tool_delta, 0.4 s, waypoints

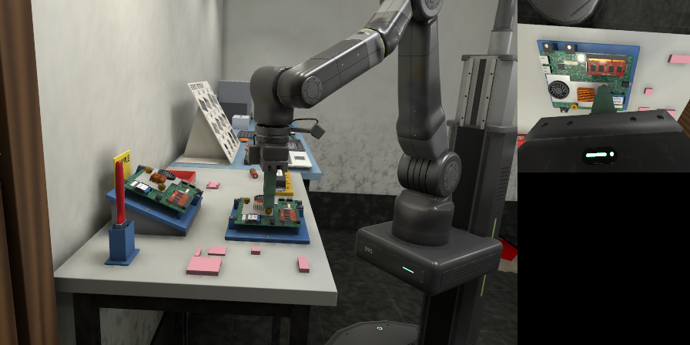R 31 248 781, 0 100 0, 12 0 -99, 0. Camera 309, 1 24 97, 100 -4 0

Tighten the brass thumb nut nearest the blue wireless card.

R500500506500501464500
